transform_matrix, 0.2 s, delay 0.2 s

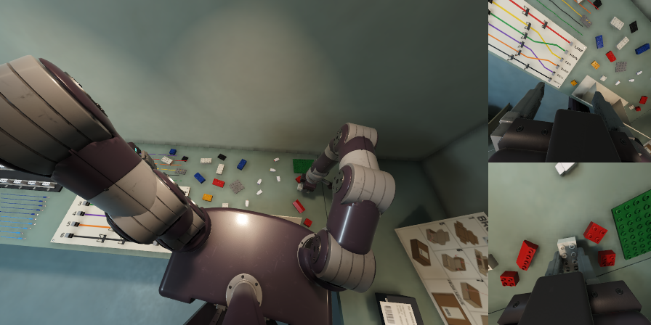R 419 -230 45, 1 0 -100, 99 -13 1, 30. L 193 416 402, 0 0 -100, 50 -87 0, 94. Base. Head 12 60. Camera 7 14 925, 49 10 -87, 21 -98 0
right matrix: 0.132 0.991 0.008 0.419 0.991 -0.132 0.000 -0.230 0.002 0.008 -1.000 0.045; gripper: 0.030
left matrix: 0.868 0.496 -0.002 0.193 0.496 -0.868 0.001 0.416 -0.001 -0.002 -1.000 0.402; gripper: 0.094
base: 0.000 0.000 0.000
head: 0.208 1.047

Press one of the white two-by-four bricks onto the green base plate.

right matrix: 0.000 1.000 0.001 0.491 1.000 0.000 -0.002 -0.217 -0.002 0.001 -1.000 0.081; gripper: 0.000
left matrix: 0.868 0.496 -0.001 0.193 0.496 -0.868 0.001 0.417 0.000 -0.001 -1.000 0.402
